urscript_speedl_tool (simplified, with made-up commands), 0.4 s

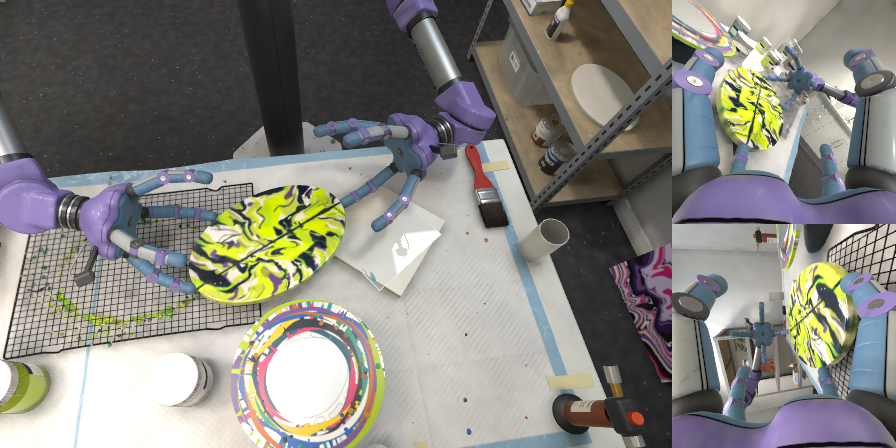R -236 631 283, 97 20 -11, -6 70 71, 191, tips 0 -106 179, 106 -2 179, 0 105 179, -105 0 180. L 38 600 392, -88 3 -47, -1 -100 -5, 195, tips 0 110 179, 110 0 179, 0 -110 179, -110 0 179. Camera 1521, 2 90 44, 100 -2 0

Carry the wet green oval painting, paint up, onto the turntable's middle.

right: speedl(in_tool([-0.097, -0.076, 0.040, 0.07, 0.04, 0.01]), a=5)
right: rq_move(7)
right: set_thumb([0.000, 0.000, 0.000])
right: set_index([-0.002, 0.002, 0.000])
right: set_middle([0.000, 0.000, 0.000])
right: set_ring([0.000, 0.000, 0.000])
left: speedl(in_tool([0.038, 0.118, -0.056, 0.02, 0.10, 0.00]), a=5)
left: rq_move(14)
left: set_thumb([0.000, 0.000, 0.000])
left: set_index([0.000, 0.000, 0.000])
left: set_middle([0.000, 0.000, 0.000])
left: set_ring([0.000, 0.000, 0.000])
